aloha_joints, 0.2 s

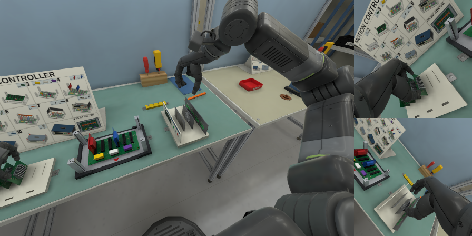R joints 106 60 -70 116 87 -85 37, 442 -219 271, 0 0 -100, 94 34 0, 46, tips 15 16 124, 24 77 125, 6 78 125, -10 40 66, -21 40 60. L joints 92 78 -92 113 59 -63 40, 480 396 78, 0 15 -99, -100 0 0, 31, tips 15 -15 124, 15 -79 125, 7 -43 74, -10 -40 66, -21 -39 59. Torso joints 271. Base. Camera 98 -32 504, 65 -29 -70, -38 -92 2
[1.614, 1.353, -1.604, 1.970, 1.021, -1.103, 0.706, 0.33, 0.015, -0.015, 0.124, 0.015, -0.079, 0.125, 0.007, -0.043, 0.074, -0.010, -0.040, 0.066, -0.021, -0.039, 0.059, 1.855, 1.056, -1.230, 2.022, 1.523, -1.482, 0.642, 0.48, 0.015, 0.016, 0.124, 0.024, 0.077, 0.125, 0.006, 0.078, 0.125, -0.010, 0.040, 0.066, -0.021, 0.040, 0.060, 0.271, 0.000, 0.000, 0.000]

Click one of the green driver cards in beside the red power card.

[1.598, 1.354, -1.610, 1.971, 1.004, -1.087, 0.718, 0.33, 0.015, -0.014, 0.124, 0.015, -0.079, 0.125, 0.007, -0.043, 0.074, -0.010, -0.040, 0.066, -0.022, -0.039, 0.059, 1.855, 1.056, -1.230, 2.021, 1.523, -1.482, 0.642, 0.48, 0.015, 0.017, 0.124, 0.024, 0.077, 0.125, 0.006, 0.078, 0.125, -0.010, 0.040, 0.066, -0.021, 0.040, 0.060, 0.271, 0.000, 0.000, 0.000]
